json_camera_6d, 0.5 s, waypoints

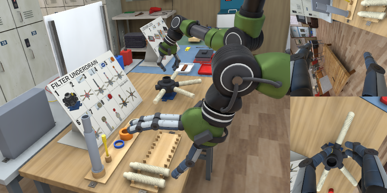R 124 -148 1266, 13 74 65, 98 -20 3, 32, tips 0 -25 145, 12 24 147, -12 24 146. L 25 116 528, -75 49 44, 62 74 24, 126, tips 0 75 145, 12 -74 147, -12 -74 147. Base. Camera 590, -10 -89 -45
{"right": {"position": [0.124, -0.148, 1.266], "rotation": [-0.154, -0.637, 0.755, 0.979, -0.200, 0.031], "gripper": 0.032, "thumb": [0.000, -0.025, 0.145], "index": [0.012, 0.024, 0.147], "middle": [-0.012, 0.024, 0.146]}, "left": {"position": [0.025, 0.116, 0.528], "rotation": [0.212, -0.459, 0.863, 0.623, 0.743, 0.243], "gripper": 0.126, "thumb": [0.000, 0.075, 0.145], "index": [0.012, -0.074, 0.147], "middle": [-0.012, -0.074, 0.147]}, "base": [0.000, 0.000, 0.000]}

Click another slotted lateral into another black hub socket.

{"right": {"position": [0.089, -0.107, 1.172], "rotation": [-0.812, -0.506, 0.292, 0.584, -0.696, 0.418], "gripper": 0.032, "thumb": [0.000, -0.025, 0.145], "index": [0.012, 0.024, 0.146], "middle": [-0.012, 0.023, 0.146]}, "left": {"position": [0.025, 0.116, 0.528], "rotation": [0.212, -0.460, 0.862, 0.623, 0.743, 0.244], "gripper": 0.126, "thumb": [0.000, 0.075, 0.145], "index": [0.012, -0.074, 0.147], "middle": [-0.012, -0.074, 0.147]}, "base": [0.000, 0.000, 0.000]}
